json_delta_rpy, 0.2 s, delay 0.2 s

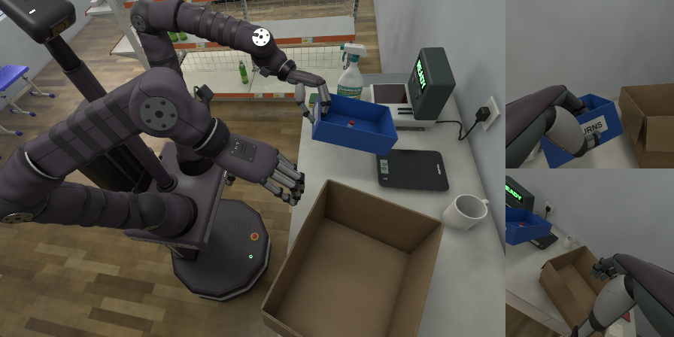R 451 -205 429, 0 0 -100, 100 0 0, 114, tips 15 -24 137, 21 109 141, 4 109 141, -13 110 136, -28 111 118. L 545 112 298, 28 -55 -78, -95 -2 -32, 0, tips 16 -31 139, 20 -47 141, 4 -42 140, -13 -42 136, -27 -45 121. Camera 560 -471 882, -24 54 -81, 97 19 -16

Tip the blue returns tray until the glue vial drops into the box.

{"right": {"position": {"x": 0.2, "y": -0.3, "z": -0.1}}, "left": {"position": {"x": 8.2, "y": -32.8, "z": 26.7}, "rotation": {"roll": -2.9, "pitch": 2.6, "yaw": -0.6}}}
